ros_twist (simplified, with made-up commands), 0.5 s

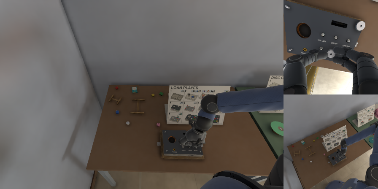R 402 -394 84, 0 1 -100, -10 -100 -1, 13, tips 0 -20 159, 15 16 160, -15 16 160. Base. Camera 130 -28 924, 66 -15 -74, -23 -97 -1

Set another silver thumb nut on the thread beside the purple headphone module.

twist: {linear: {x: 0.005, y: 0.233, z: -0.007}, angular: {x: 0.00, y: -0.01, z: 1.14}}
gripper: {position: 0.000}
thumb: {thumb_x: 0.000, thumb_y: 0.000, thumb_z: 0.000}
index: {index_x: 0.000, index_y: 0.000, index_z: 0.000}
middle: {middle_x: 0.000, middle_y: 0.000, middle_z: 0.000}
cmd_vel: {linear: {x: 0.000, y: 0.000}, angular: {z: 0.000}}
